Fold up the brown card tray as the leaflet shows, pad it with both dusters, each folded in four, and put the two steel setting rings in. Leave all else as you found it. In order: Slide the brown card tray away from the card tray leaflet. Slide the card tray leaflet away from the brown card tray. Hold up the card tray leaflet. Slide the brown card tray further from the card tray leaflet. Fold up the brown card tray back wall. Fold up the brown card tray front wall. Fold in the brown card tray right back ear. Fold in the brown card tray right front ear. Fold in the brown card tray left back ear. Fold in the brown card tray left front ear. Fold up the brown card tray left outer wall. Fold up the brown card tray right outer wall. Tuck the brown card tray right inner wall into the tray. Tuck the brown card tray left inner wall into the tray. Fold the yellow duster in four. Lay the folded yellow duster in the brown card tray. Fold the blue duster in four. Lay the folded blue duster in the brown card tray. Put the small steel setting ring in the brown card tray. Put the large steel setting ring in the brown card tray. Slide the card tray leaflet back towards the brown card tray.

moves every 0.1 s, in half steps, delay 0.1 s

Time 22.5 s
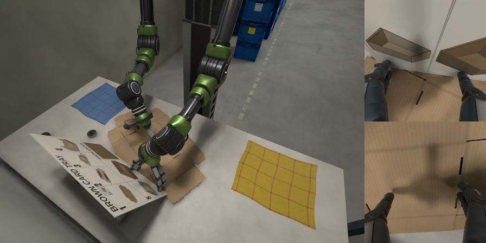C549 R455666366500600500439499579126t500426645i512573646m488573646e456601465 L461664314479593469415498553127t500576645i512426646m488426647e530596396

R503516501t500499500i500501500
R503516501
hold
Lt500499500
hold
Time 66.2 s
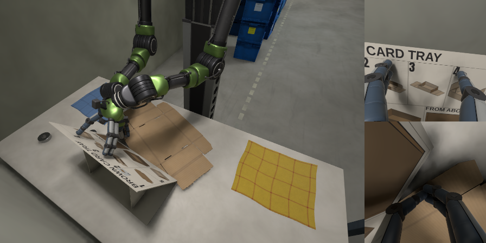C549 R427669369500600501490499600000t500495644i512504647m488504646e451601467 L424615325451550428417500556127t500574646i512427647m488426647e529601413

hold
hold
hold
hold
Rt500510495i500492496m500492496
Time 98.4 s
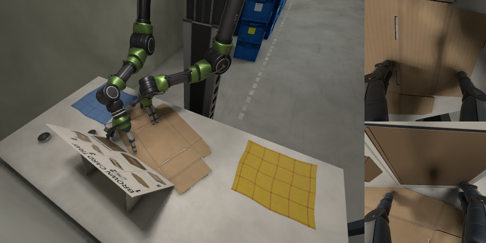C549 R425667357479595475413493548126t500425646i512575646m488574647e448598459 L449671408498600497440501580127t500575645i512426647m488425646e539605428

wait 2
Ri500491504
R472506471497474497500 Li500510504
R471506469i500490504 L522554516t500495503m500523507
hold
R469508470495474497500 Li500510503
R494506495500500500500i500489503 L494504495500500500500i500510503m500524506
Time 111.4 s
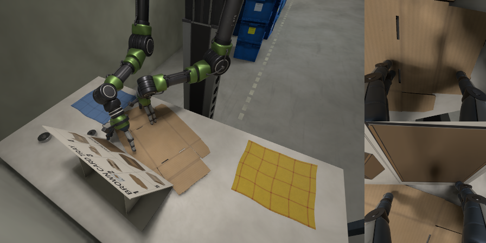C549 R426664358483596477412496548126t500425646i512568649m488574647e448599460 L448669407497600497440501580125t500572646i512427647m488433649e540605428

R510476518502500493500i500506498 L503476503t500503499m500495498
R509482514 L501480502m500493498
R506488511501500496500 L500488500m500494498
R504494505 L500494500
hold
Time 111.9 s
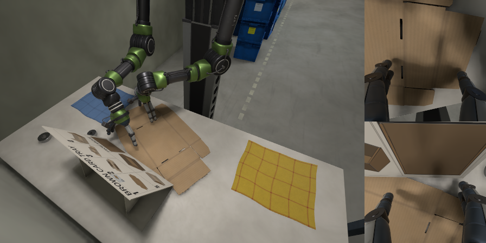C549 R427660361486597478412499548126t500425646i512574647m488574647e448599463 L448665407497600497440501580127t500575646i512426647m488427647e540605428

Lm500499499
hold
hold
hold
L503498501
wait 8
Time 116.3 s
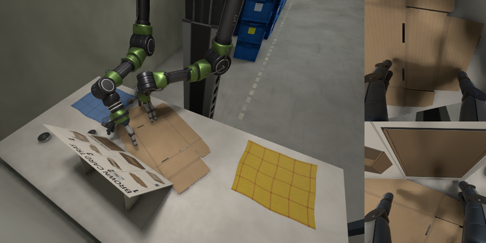C549 R427660361487597478412499548126t500425646i512574647m488574647e448599463 L448665407497600497440501580127t500575645i512426647m488426646e540605428

hold
hold
hold
hold
hold
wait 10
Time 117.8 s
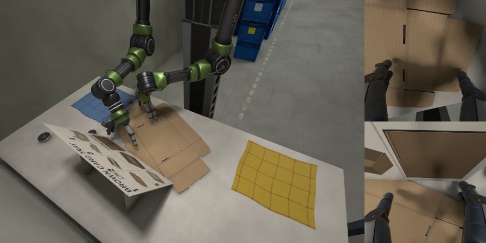C549 R427660361487597478412499548126t500425646i512574647m488574647e448599463 L448665407497600497440501580127t500575645i512426647m488426646e540605428

hold
hold
hold
hold
hold
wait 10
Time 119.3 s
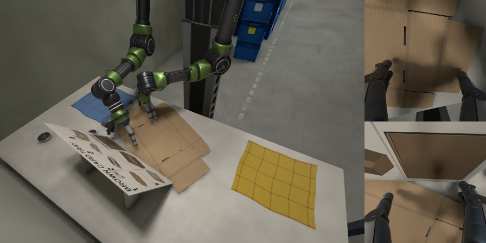C549 R427660361487597478412499548126t500425646i512574647m488574647e448599463 L448665407497600497440501580127t500575645i512426647m488426646e540605428

hold
hold
hold
hold
hold
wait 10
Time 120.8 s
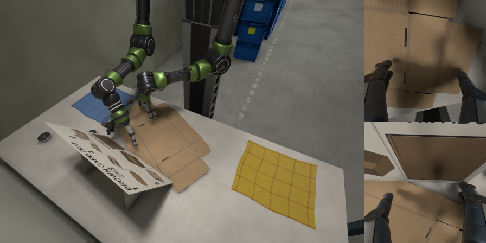C549 R427660361487597478412499548126t500425646i512574647m488574647e448599463 L448665407497600497440501580127t500575645i512426647m488426646e540605428

hold
hold
hold
hold
hold
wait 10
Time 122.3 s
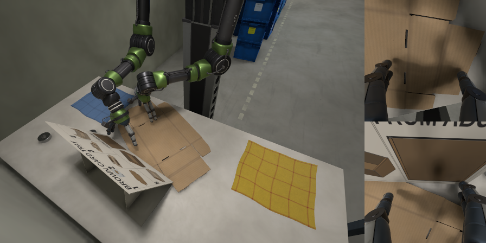C549 R427660361487597478412499548126t500425646i512574647m488574647e448599463 L448665407497600497440501580127t500575645i512426647m488426646e540605428

hold
hold
hold
hold
hold
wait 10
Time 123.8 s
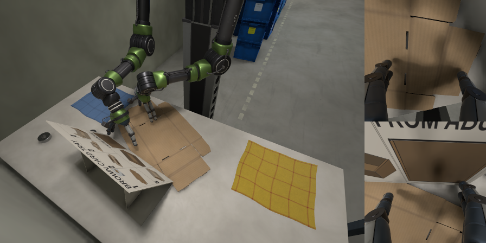C549 R427660361487597478412499548126t500425646i512574647m488574647e448599463 L448665407497600497440501580127t500575645i512426647m488426646e540605428

hold
hold
hold
hold
hold
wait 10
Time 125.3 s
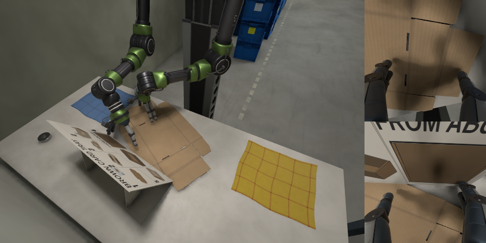C549 R427660361487597478412499548126t500425646i512574647m488574647e448599463 L448665407497600497440501580127t500575645i512426647m488426646e540605428

hold
hold
hold
hold
hold
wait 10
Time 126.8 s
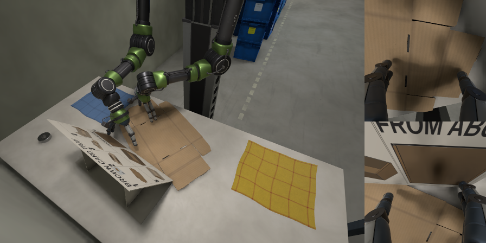C549 R427660361487597478412499548126t500425646i512574647m488574647e448599463 L448665407497600497440501580127t500575645i512426647m488426646e540605428

hold
hold
hold
hold
hold
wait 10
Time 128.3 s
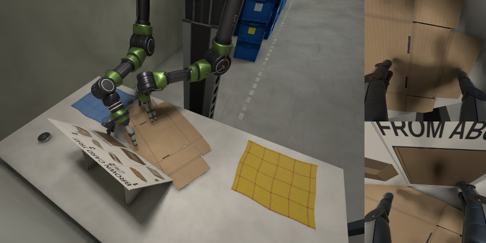C549 R427660361487597478412499548126t500425646i512574647m488574647e448599463 L448665407497600497440501580127t500575645i512426647m488426646e540605428

hold
hold
hold
hold
hold
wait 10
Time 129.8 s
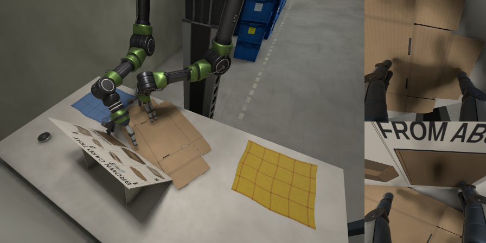C549 R427660361487597478412499548126t500425646i512574647m488574647e448599463 L448665407497600497440501580127t500575645i512426647m488426646e540605428

hold
hold
hold
hold
hold
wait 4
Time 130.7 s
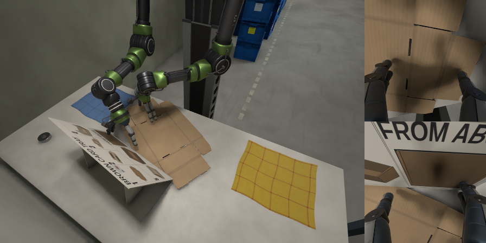C549 R427660361487597478412499548126t500425646i512574647m488574647e448599463 L448665407497600497440501580127t500575645i512426647m488426646e540605428

hold
hold
Ri500499500
hold
hold
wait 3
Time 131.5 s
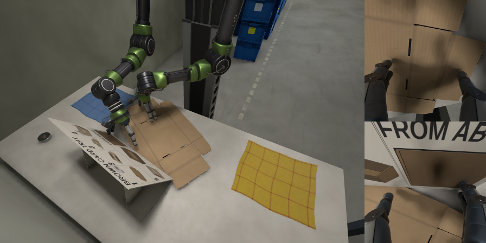C549 R427660361487597478412499548126t500425646i512574647m488574647e448599463 L448665407497600497440501580127t500575645i512426647m488426646e540605428

hold
hold
hold
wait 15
R504502505 L534500508500502500500
R507504510 L566500515502504499500
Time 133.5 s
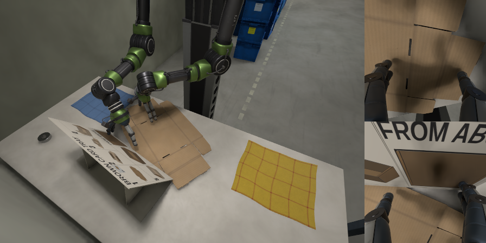C549 R427660361487597478412499548126t500425646i512574647m488574647e448599463 L448665407497600497440501580127t500575645i512426647m488426646e541605429

R511506513 L588500520
R512504513 L588500520501504497500
R510506512 L581502518501504497500
R507506510 L574504514501504497500
R506508511 L565504513501504497500
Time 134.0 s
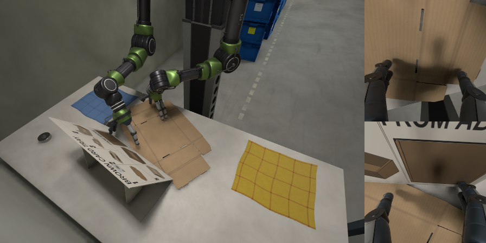C549 R429662363487597478412499548126t500425646i512574647m488574647e450600465 L466665411498600498442500582127t500575645i512426647m488426646e556606435

R503508510497498499500 L559504513501504497500
R504510511496496499500 L552504511501504497500
R504510511496496499500 L543504510501504497500
R504510511496496499500 L534506508501504497500
R501510510496496499500 L525506507501504497500
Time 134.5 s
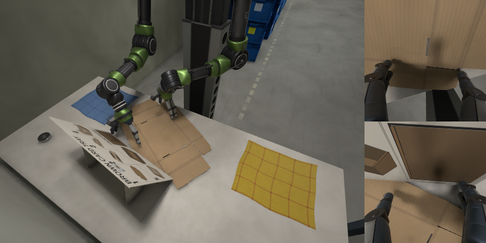C549 R430664365488596476411500546126t500425646i512574647m488574647e450601468 L477666414500600499445500583127t500575645i512426647m488426646e564605440

R501510508495496497500 L518508505
R501510508495496497500 L511512503
R500508506495496497500 L509516503
R500508506496496499500 L507518502
L505516503
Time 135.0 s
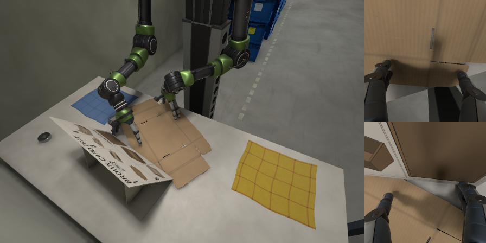C549 R430666366490595472410503543126t500425646i512574647m488574647e450602470 L481669414501600500446500584127t500575645i512426647m488426646e565604441

R501504502 L503514501
R500502500 L501514502
R499502498 L501512502
L501512502
Li500501500m500501501
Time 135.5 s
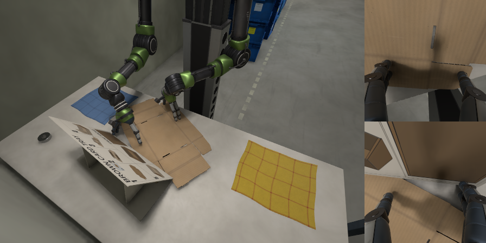C549 R430667367490595471410503543126t500425646i512574646m488574647e450602470 L481671414500600500446500584127t500575645i512425647m488425646e565604441

hold
Li500502500
hold
Lm500502501
Li500502501
R497500499
Li500503502
Lm500503501
R497500497 Lt500500501
hold
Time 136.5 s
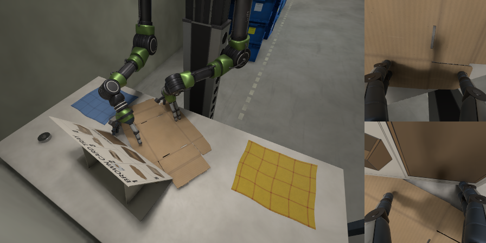C549 R430667366489595471410503543126t500425646i512574646m488574647e450602470 L481671414500600500446500584127t500575645i512425646m488425646e565604440

Li500503501
R497500497 Li500503501
Ri500499501
R494500495 Lt500499500
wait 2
R497502497499496498500 Lm500503501
Li500504501
Lt500499500
Li500504502
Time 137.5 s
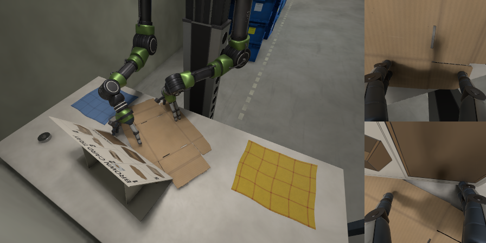C549 R430667366490595472410503544126t500425646i512574647m488574647e450602469 L481671414500600500446500584127t500576645i512426646m488426646e565604440

hold
hold
Lm500503502
Ri500499500
hold
hold
Lm500504501
hold
hold
Ri500499500
Lt500498501
hold
hold
Li500505502
hold
Ri500499501 Li500505501
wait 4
R495500497
Lt500497501i500505502m500504502
R494500495
hold
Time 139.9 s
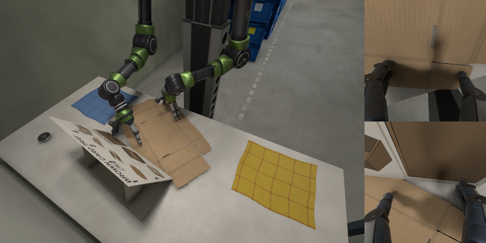C549 R429667366490595472410503544126t500425646i512574647m488574647e450602469 L481671414500600499446501584127t500575645i512426646m488426647e565604440

hold
R494502494
Li500505503
Lt500498502
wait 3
Lm500504501
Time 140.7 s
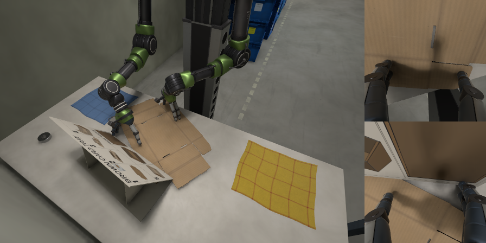C549 R429667366489595472410503544126t500425646i512574647m488574647e450601469 L481671414500600500446500584127t500575646i512426647m488426647e565604440

Li500504501
Lt500497500
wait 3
Ri500501500
hold
Ri500501499
hold
hold
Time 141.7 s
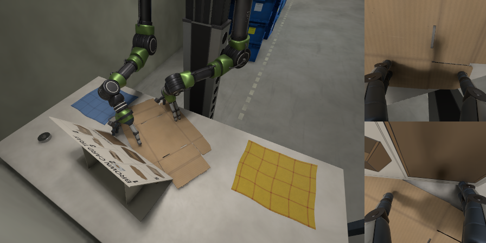C549 R429667366489595472410503544126t500425646i512574647m488574647e450601469 L481671414500600499446501584127t500575645i512426647m488426646e565604440

hold
Lt500497502
hold
Ri500501500
Lm500504502
hold
hold
Ri500501500
Lm500505502
hold
Ri500501500
R494502494 Lt500497501
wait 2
R492502494
R491502492
hold
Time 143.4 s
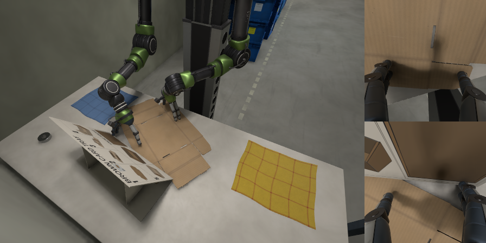C549 R429667366489595472410503544126t500425646i512574647m488574647e450601468 L481671414500600499446500584127t500575645i512426647m488426647e565605440

hold
hold
hold
hold
Ri500502499
hold
hold
hold
hold
Lm500505501
hold
Li500504501
hold
hold
Lm500504502
hold
hold
Ri500503499 Li500504502
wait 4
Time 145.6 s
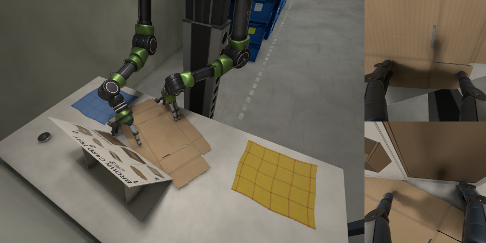C549 R429667365489595472410503544126t500425646i512574647m488574647e450601468 L481671414500600499445500584127t500575645i512426647m488426647e565605440

Lm500504502
R492502494
R495498497 L505504503
R501490502 L505492503t500496501
R506486506 L507480502
R509482510 L506470500t500497501
R513486508498498501500i500499501 L509464495499498503500t500502500i500498500m500499500
R515488501498502501500i500498501 L513464489495494504500t500503499i500497499m500497499
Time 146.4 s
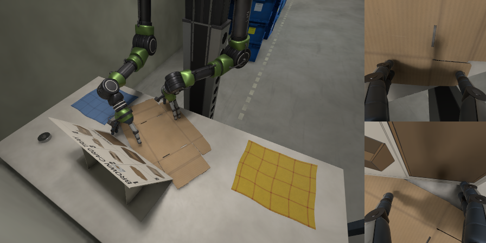C549 R430665366490595471410504543126t500425646i512576646m488574647e450602470 L482667414500600500446500584127t500572646i512429648m488429648e566604441

R519496494499506503500 L524466478494488506500t500503499
R521496487499508503500 L532466463494486506500m500498499
R526498481497508503500 L544466446492484509500i500499499
R528498476497508503500 L552464433492486507500
R533498473497508503500 L560466424492486507500
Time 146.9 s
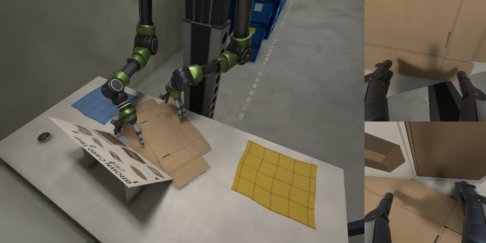C549 R435664363487595471412503547126t500425646i512574647m488574647e452602470 L489659405495600495437501578127t500575645i512427647m488426647e570603448

R535498470497508503500 L563466415492486507500
R537498470496508501500 L567466407492484507500
R537498470498508501500 L568466403492484507500
R537498470499508503500 L567468401491484505500
R536496468497508503500 L565470400491486505500
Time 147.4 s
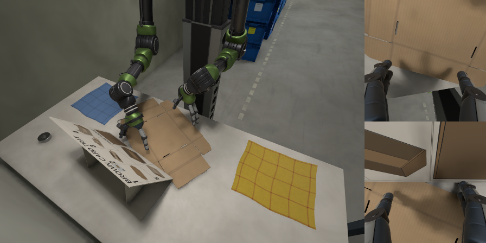C549 R443664356484594470415502553126t500425646i512574647m488574647e454601466 L503652385490599489429501570127t500575645i512426646m488426647e563603454

R531498471497510503500 L561470401491486505500
R527498473496510501500 L556472405492486507500
R522498476496508501500 L546474412492484507500
R517498480497508503500 L536476421492484507500
R512500484 L524478430491486505500
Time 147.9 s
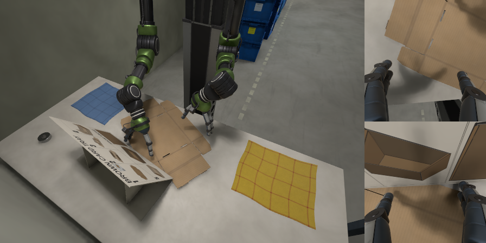C549 R448664350480593469419501558126t500425646i512574647m488574647e456600462 L515646364486597482421500562127t500575645i512426646m488426647e554605447

R504498486 L515478434491492505500
R498498486 L507478435491494505500
R493498485 L500480435491496505500
R493500483 L496482434492498507500
R493500483 L493484439492498507500
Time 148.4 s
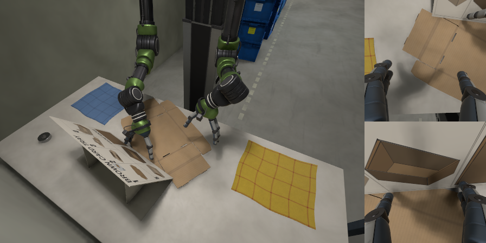C549 R448664346479593469419501559126t500425646i512574647m488574647e456598459 L517642349483595475419500558127t500575645i512426646m488426647e552606437

R495498483 L491486446492498507500
R495498485 L491488457492496507500
R495498485i500498500 L490492468491498505500
R493500483i500497501 L489496478
R492500482i500496501 L489498485
